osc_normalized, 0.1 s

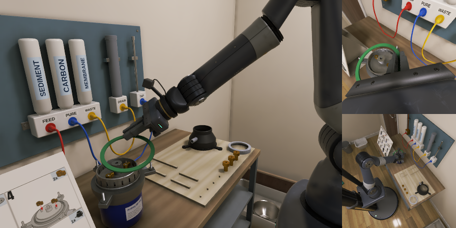R 559 230 229, 67 51 -54, 72 -63 29, 9. Base. Camera 100 582 457, 61 -73 -29, -77 -63 -4

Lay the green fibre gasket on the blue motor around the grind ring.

[0.024, 0.046, 0.001, 0.085, -0.011, 0.028, 1.00, 0.000, 0.000, 0.000]
